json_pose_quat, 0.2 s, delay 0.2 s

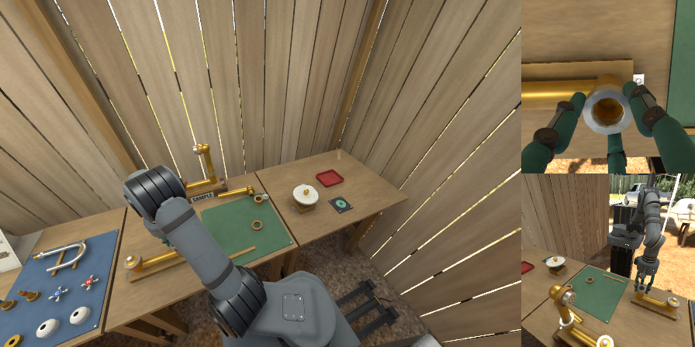R 488 311 105, 1 1 -100, 63 -78 0, 52. Base. Camera 17 135 809, 69 -31 -66, -41 -91 0
{"arm": {"position": [0.488, 0.311, 0.105], "rotation": [0.002, -0.943, -0.334, -0.004], "gripper": 0.052}, "base": [0.000, 0.000, 0.000]}

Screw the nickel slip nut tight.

{"arm": {"position": [0.487, 0.310, 0.105], "rotation": [0.002, -0.943, -0.332, -0.004], "gripper": 0.067}}
